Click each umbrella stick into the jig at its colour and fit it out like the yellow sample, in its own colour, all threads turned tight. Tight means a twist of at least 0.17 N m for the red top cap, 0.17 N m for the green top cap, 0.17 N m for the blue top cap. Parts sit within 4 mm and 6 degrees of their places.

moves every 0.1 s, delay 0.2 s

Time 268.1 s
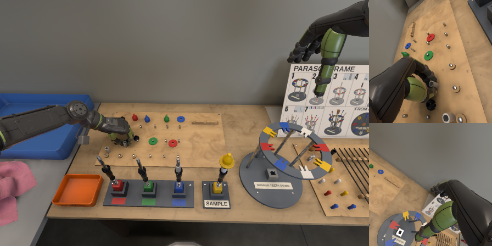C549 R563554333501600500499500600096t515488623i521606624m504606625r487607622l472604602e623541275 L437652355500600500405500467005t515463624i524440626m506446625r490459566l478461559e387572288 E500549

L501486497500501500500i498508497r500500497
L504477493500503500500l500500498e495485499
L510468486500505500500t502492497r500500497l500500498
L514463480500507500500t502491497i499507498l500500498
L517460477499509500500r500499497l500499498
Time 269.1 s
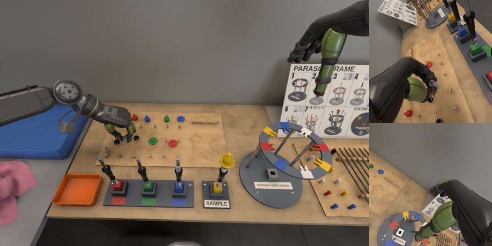C549 R563554333501600500499500600096t515488623i521606624m504606625r487607622l472604602e623541275 L448624341500600499401500487003t514462624i524441626m506448624r490458557l478459552e381559284 E500549

L519459474500505500500
L520462472499504500500
L521465471500503500500
L523468468500503500500e500484498
L524473466500503500500
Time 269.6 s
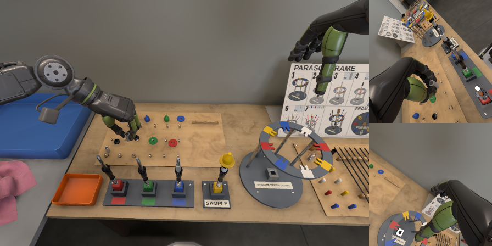C549 R563554333501600500499500600096t515488623i521606624m504606625r487607622l472604602e623540275 L459603328500600500400500497003t514462624i524441626m506448624r490457556l478458551e379550281 E500549

L524480466500503500500
L521489470
L515495479499501499500
L507498491
hold
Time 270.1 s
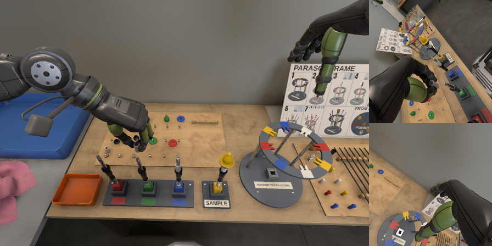C549 R563554333501600500499500600096t515488623i521606624m504606625r487607622l472604602e622540275 L471592312500600500400500501003t514462624i524441626m506448624r490457556l478458551e380544281 E500549

L499499499t503489497i498510497
hold
L499499498
L498500496
L497500495
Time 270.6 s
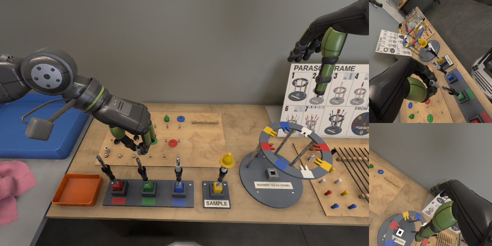C549 R563554333501600500499500600096t515488623i521606624m504606625r487607622l472604602e623540275 L472592311500600500400500501003t514462624i524441626m506448624r490457556l478458551e380544282 E500549

L496500495m500501500
L496500494
L496501494
L497502496
L499504498
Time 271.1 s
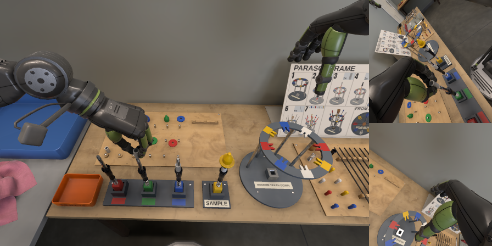C549 R563554333501600500499500600096t515488623i521606624m504606625r487607622l472604602e623540275 L470593308500600500400500501003t514462624i524441626m507448625r490457556l478458551e379544280 E500549

L500505499
L500505499
L500505499i498511496
hold
hold
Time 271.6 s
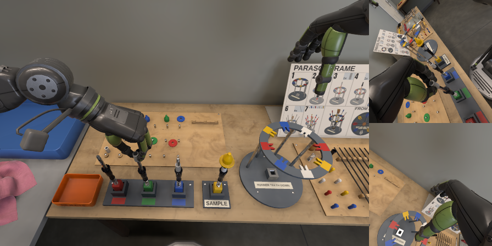C549 R563554333501600500499500600096t515488623i521606624m504606625r487607622l472604602e623540275 L470595308500600499400500501003t514462624i524441626m507448625r490457556l478458551e378545279 E500549

hold
L499509501e499500500
L499520502
L499525502
L499524501
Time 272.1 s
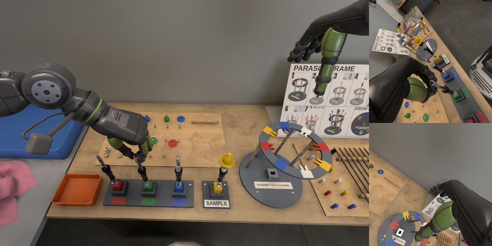C549 R563554333501600500499500600096t515488623i521606624m504606625r487607622l472604602e623541275 L469599309500600500400500501003t514462624i524441626m507448625r489457556l478458551e378546279 E500549

L499519500
L499513499t503492498i498508497m500501500
L500506499501499500500t501497499i499503499m500501500
Lt500501500i500499500m500499500
Lt500503500i500497500m500496500
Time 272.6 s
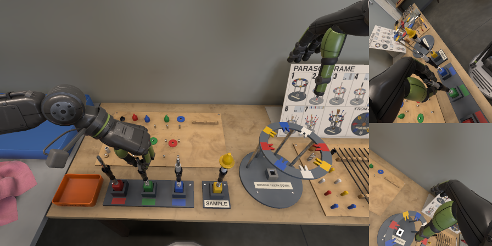C549 R563554333501600500499500600096t515488623i521606624m504606625r487607622l472604602e623541275 L469610309500600499400500501003t514463625i524441626m507448625r489457556l478458551e378551280 E500549

L499500499500501500500t500504500i500495500m500494500
Lt500507499i500493499m500488500r500500503l500502504
L500499500t501504500i500497500m500492501r500501504l500501503
Li499500500r500502507l501502505
Li500502500r500501504l501500503
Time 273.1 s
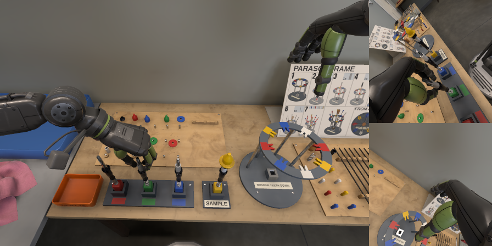C549 R563554333501600500499500600096t515488623i521606624m504606625r487607622l472604602e623541275 L469610309500600500400500501017t514469624i524435625m507439625r490458558l478459553e378551280 E500549

L500498501t500505500i500497500m500495500r500499503l500500503
L500497512r500500502l500500502
L499497524t500504500r500500502
L492503531500499500500t500501500l501500501e507500509
L483510534500497500500r500501501l501500501
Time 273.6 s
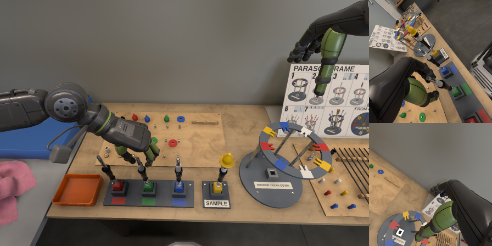C549 R563554333501600500499500600096t515488623i521606624m504606625r487607622l472604602e623541275 L469609313500600500400500502027t515474624i524432626m507432625r490459564l478460558e379551281 E500549

L474518531500496500500r500501501
L467523526500495500500
L463527522500493500500r500500501l500501501
L463528520501492500500
L462528520501489500500e494509490
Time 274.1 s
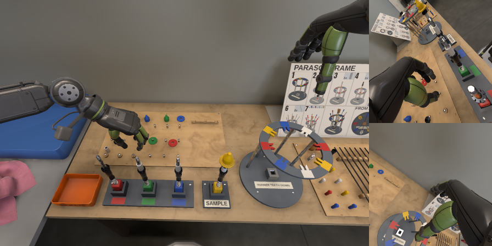C549 R563554333501600500499500600096t515488623i521606624m504606625r487607622l472604602e622540275 L457617329500600499400500495028t515475624i524432626m507432625r490460565l479460559e380554282 E500549

L462527521501487500500e495508491
L462527522501488501500e497508494
L462527521500490501500e500510499
L463525520500492500500
L465526517500494500500
